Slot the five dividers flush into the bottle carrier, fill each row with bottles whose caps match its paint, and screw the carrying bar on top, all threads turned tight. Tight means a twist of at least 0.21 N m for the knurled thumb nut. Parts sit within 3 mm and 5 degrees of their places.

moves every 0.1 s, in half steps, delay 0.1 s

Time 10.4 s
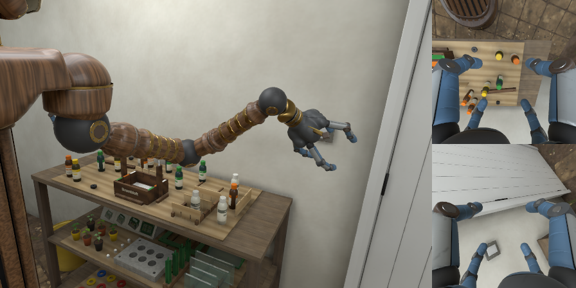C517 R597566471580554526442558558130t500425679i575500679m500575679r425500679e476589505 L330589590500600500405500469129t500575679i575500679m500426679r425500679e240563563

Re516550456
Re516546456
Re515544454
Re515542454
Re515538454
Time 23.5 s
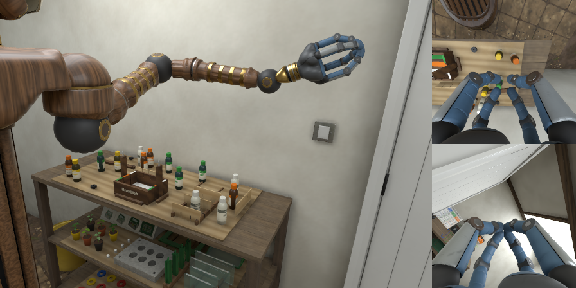C517 R605488469583459463449467421006t500486675i511499674m500511674r489499674e446512524 L330589590500600500405500469027t500523679i523500679m500476679r477500679e240563563

R541548504498474525500
R538550507498472525500e522412455
R533554511498470525500e523428457
R531556515499470527500e525440458
R525556517499470527500e526446460
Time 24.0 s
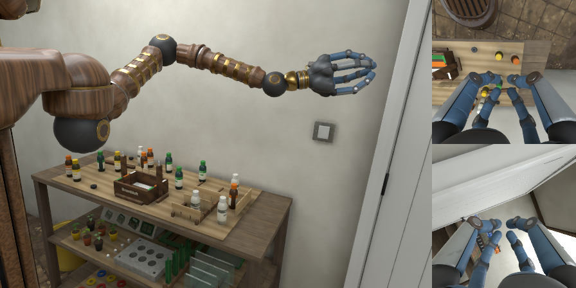C517 R617504473597480488480456412022t500479679i520500679m500520679r480500679e452496515 L330589590500600500405500469027t500523679i523500679m500476679r477500679e240563563

R517558514499470527500e528452459
R510558513499470527500e526458460
R506558513496470526500e528472468
R499558513496470526500e527486477
R495558513499470527500e527492482
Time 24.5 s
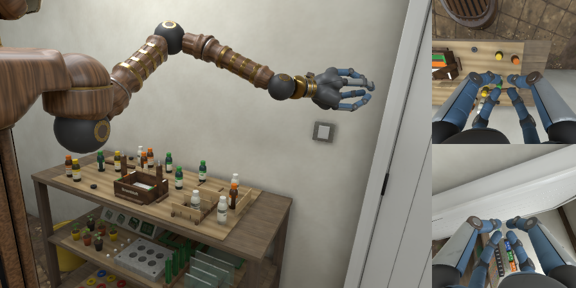C517 R620521479599503514514453413022t500479679i520500679m500520679r480500679e459486506 L330589590500600500405500469027t500523679i523500679m500476679r477500679e240563563

R489556509499472527500e527494482
R482556508498472525500e528500485
R475556507498470525500e530514493
R472554506499470527500e530528500
R467552504497472528500e531538506
